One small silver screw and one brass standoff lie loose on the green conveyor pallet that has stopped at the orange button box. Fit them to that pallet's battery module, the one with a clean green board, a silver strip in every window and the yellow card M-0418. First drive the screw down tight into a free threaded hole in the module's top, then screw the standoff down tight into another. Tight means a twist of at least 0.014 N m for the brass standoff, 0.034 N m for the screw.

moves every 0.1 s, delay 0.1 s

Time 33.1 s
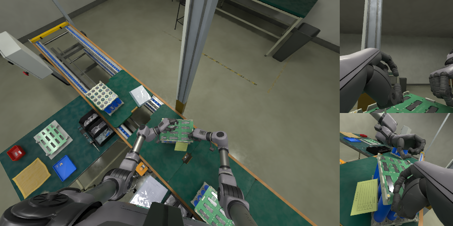C569 R537719283464592488418474552000t515539608i521550608m505544569r488542560l473539555e563651209 L510702305589544510473570434007t515469609i522438610m505456574r489460566l473463560e439653225

R500496501502491498500t501497500i501507501m500500504r500499504l500499503
R500498500504486497500t500494500i501510501m500500505r500499505l500499504
R499499501505483496500m500500504
R499500500505483495500r500500502
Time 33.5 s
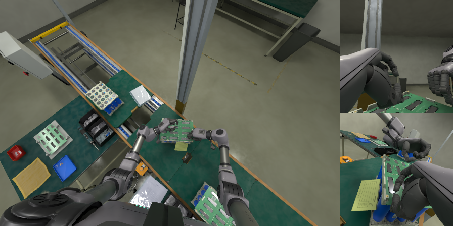C569 R537718283468594487411475538001t516535608i522558609m505543573r489540565l473538558e563650212 L510702305589544510473570434007t515469609i522438610m505456574r489460566l473463560e439653225

R499500500505482495500m500500501
R499499500505482496500
R499499500505482496500
R499500500505482495500
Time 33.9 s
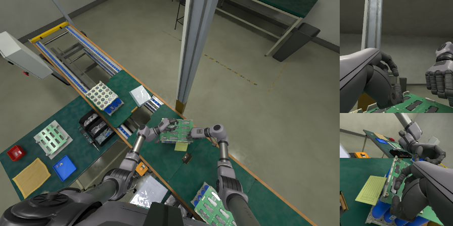C569 R537718283478597488403479513004t515533608i522560610m505543574r489540566l473538559e562649217 L510702305589544510473570434007t515469609i522438610m505456574r489460566l473463560e439653225

R499500500505481495500
R499500500505481496500
R499500499505482496500
R499500499505482495500
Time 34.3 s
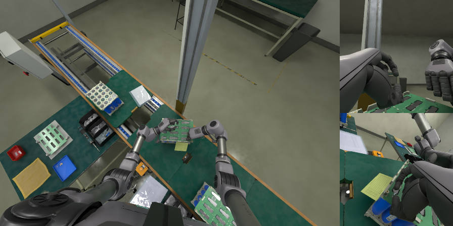C569 R537718283487599490402486485004t515533608i522560610m505543574r489540566l473538559e560648222 L510702305589544510473570434007t515469609i522438610m505456574r489460566l473463560e439653225

R499500499505483495500
R499499500505483496500
R500500499505483496500
R500500500505484496500
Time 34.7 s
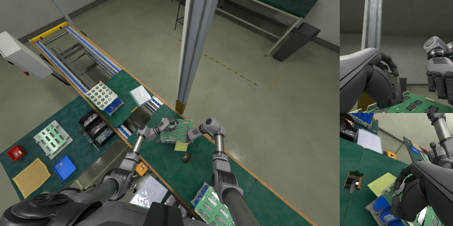C569 R537718283495600496408494461004t515533608i522560610m505543574r489540566l473538559e557648224 L510702305589544510473570434007t515469609i522438610m505456574r489460566l473463560e439653225

R499500500503488497500
R499500500502491498500
R500500500501495498500
hold
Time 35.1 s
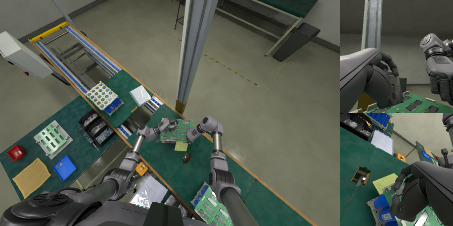C569 R537718283499600500416500446004t515533608i522560610m505543574r489540566l473538559e554648225 L510702305589544510473570434007t515469609i522438610m505456574r489460566l473463560e439653225

hold
hold
R500500500500503500500
R499499500501506499500
R499499499501510498500
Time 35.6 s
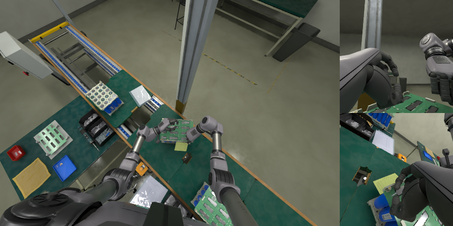C569 R537718283500600500415500447004t515533608i522560610m505543574r489540566l473538559e554648225 L510702305589544510473570434007t515469609i522438610m505456574r489460566l473463560e439653225

R499500499501514497500
R500500500502516497500
R500499500502518497500
R499499500502518497500
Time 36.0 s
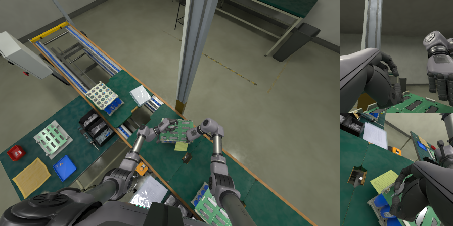C569 R537718283504600502407505463004t515533608i522560610m505543574r489540566l473538559e554650219 L510702305589544510473570434007t515469609i522438610m505456574r489460566l473463560e439653225

R498500500502519496500
R498499501502518496500
R498499500502519496500
R499499500502519496500
